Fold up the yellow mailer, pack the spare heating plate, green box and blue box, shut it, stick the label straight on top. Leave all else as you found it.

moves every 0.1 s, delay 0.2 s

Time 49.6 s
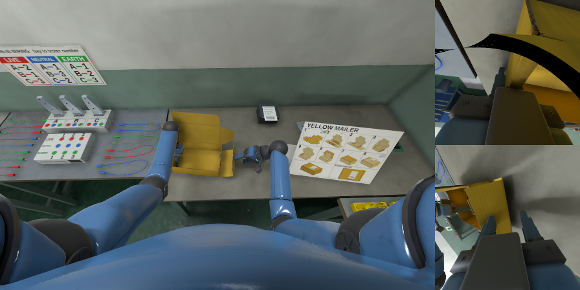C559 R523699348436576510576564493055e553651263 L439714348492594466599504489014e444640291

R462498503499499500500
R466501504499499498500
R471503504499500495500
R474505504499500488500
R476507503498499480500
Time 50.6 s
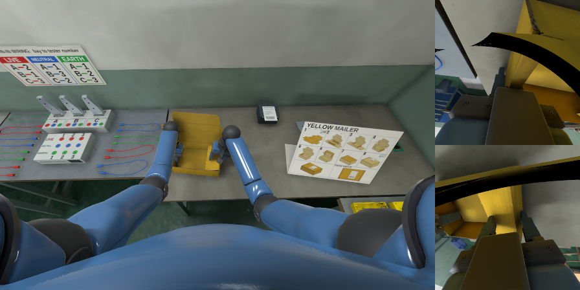C559 R496703349483598491598516491055e538645281 L440714348492594466599504489014e444640291

R510515489484499495478
R507517488485499501500
R502517489487500502496
R504511493491500501500
R506507496496499499490
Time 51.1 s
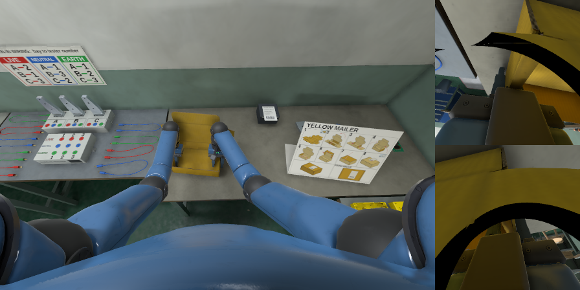C559 R499710344497593465600500491031e532638293 L439714348492594466599504489014e444640291

R508503498498499497478
R508502499499498496500
R505501499499498496500
R504501499499498496500
R504501499499498496494
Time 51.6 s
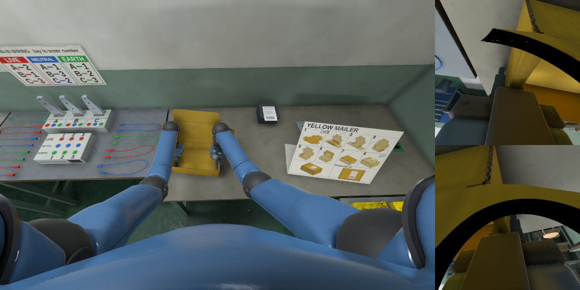C559 R501711342500592461600497492015e532638294 L440714348492594466599504489014e444640291

R504501499499498497504
hold
hold
hold
hold
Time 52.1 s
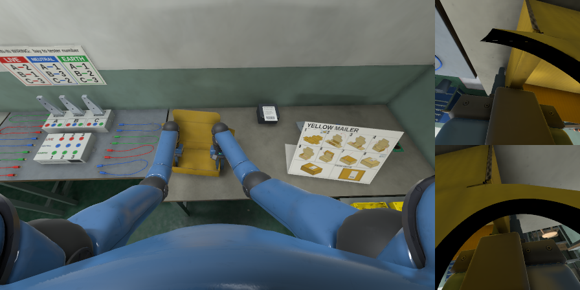C559 R502711342501592461600495492014e532637294 L440714348492594466599504489014e445640291

hold
R503505499
R504510499
R504514499
R504518499
